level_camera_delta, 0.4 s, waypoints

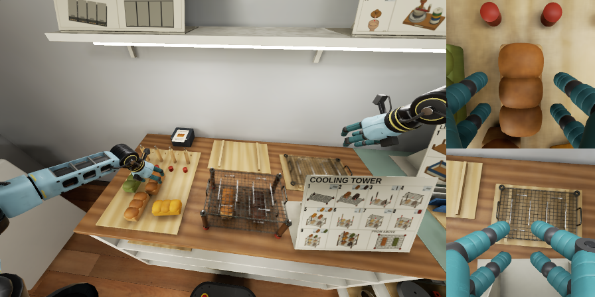R 434 325 383, 2 85 53, 100 -1 -3, 20, tips 18 -18 131, 19 18 131, -19 18 131, -19 -18 131. L -335 589 412, 3 96 27, 99 0 -11, 64, tips 19 40 131, 19 -40 131, -19 -40 131, -19 40 131. Base. Head 6 44. Camera 1514, 0 70 72, 100 0 0

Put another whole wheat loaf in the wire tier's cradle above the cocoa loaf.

R500500500500500500501t500500500i500500500m500500500r500500500 L500531500500500500501t500500500i500499501m500499500r500500500 B500500500 E500500
